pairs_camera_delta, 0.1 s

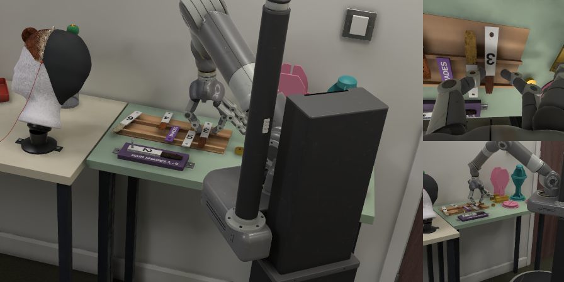R -14 -44 2132, 0 88 48, 99 7 -13, 31, tips 0 -29 176, 30 124 157, 0 26 178, -30 124 157. Base. Camera 1059, 9 -87 -49

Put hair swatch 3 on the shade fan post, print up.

position x=-1 y=+7 z=+4 rotation rx=+0.1 ry=+0.0 rz=+0.1 grip=+1 thumb thumb_x=+0 thumb_y=+0 thumb_z=+0 index index_x=+0 index_y=-1 index_z=+0 middle middle_x=+0 middle_y=+0 middle_z=+0 ring ring_x=+0 ring_y=-1 ring_z=+0 | base forward=+0 left=+0 turn_left=+0.0
